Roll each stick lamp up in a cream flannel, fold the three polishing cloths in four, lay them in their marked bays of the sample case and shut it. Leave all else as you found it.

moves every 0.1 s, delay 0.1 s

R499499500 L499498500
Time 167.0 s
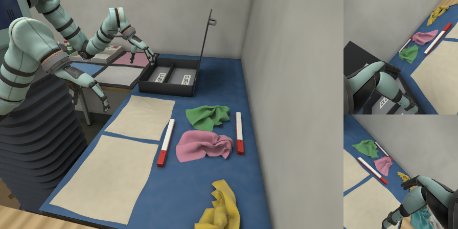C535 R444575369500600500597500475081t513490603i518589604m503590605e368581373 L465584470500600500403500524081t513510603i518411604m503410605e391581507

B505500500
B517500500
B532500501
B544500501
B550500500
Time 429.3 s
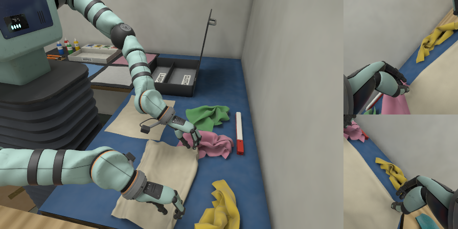C535 R499622320523597495595476479020t513523604i518556605m503555605e397564316 L516619374531594490410533529010t513472605i518449605m504449605e454550446

R491479507500500504500t500498500i500502500m500502500 L487481499502498505500t500502500i500498500m500498500
R491480508501500503500t500493500i500507500m500507500 L488482500502499505500t500507500i500493500m500493500
R493483506501500503500t500493500i500506500m500507500e499492491 L490485500501499505500t500511500i500489500m500490500
R496490504i500506500 L494491501t500511500i500489500m500489500
R498495502
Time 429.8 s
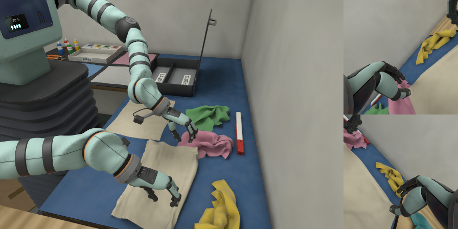C535 R495613323518598496596482479035t512515604i518564605m503564605e395561311 L510611374523597493407524527028t512481605i518440606m503440605e458545450

Lt500504500
hold
R498498502t500498500i500501500m500501500 L498499501
R492499505500500502500 L490501501501499502500t500502500i500498500m500498500
R485501508501500503500t500498500i500502500m500502500 L480503502502498505500m500499500
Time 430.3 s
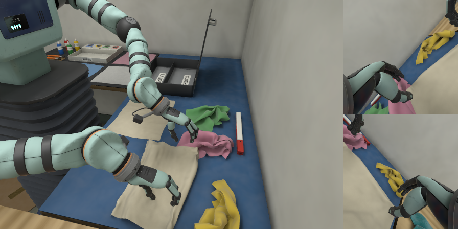C535 R495613324517598496596483479041t512513604i518566605m503566605e394561310 L509611374523597494407523527039t512487605i518435606m503434605e459545450

R479502510501500504500t500498500i500502500 L472504502502498507500t500503500i500497500m500498500
R475503512501499506500t500498500i500502500m500502500 L468505501502497508500e496505500
R475503514501499506500t500498500i500502500m500502500 L467507502502497508500t500503500i500498500m500497500e496505499
R476502513501500506500t500498500i500502500m500502500 L468506502502497508500i500498500
R479502511501500505500t500498500i500502500m500502500 L473505501502498507500t500503500i500498500m500497500
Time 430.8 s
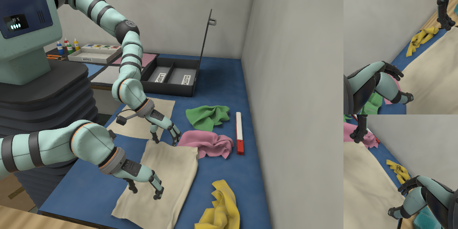C535 R482615330508600498598492479046t512510604i518568605m503569605e388562308 L493615374509600498403510523046t512490605i518432606m503432605e457548451

R484501509501500504500i500502500 L478504501501499505500
R490501506501500503500 L488501501501499503500
L496499501
hold
hold
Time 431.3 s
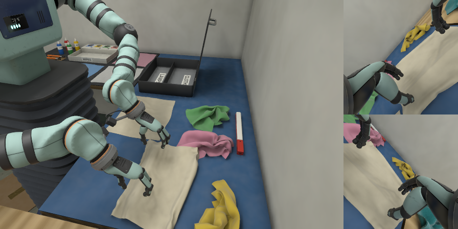C535 R476617332503600500598497479049t512509604i518571605m503570605e385563308 L485616374503600500402503521050t512492605i518430606m503429605e455551451

hold
Rt500501500i500498500m500498500 L499499502t501498500i500501500m500502500
R499500501t501505500i500497500 L499501502t501496500i500502500
R499502501t500501500i500498500 L499503501t500498500i500501500
R499504501 L499504501t500494500i500504500m500502500
R499504501t500499500 L499504501499500500500t500501500i499500500m500501500
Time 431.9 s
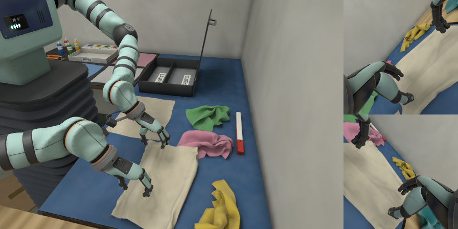C535 R476617332503600500598497479045t513511605i518568605m503569605e385563308 L485617374503600500402503521046t513490605i518431606m503431605e455552451

R499504501 L499504501t500500499i500501500
R499504501t500503500i500498500m500499500 L499504502t500500499i500501500m500501500
R499504502t501508500i500495500m500497500 L499503501t500499500i500501500
R499503502t500502500i500498500m500499500 L499503501
R499503501t500499500m500499500 L499504501m500501500
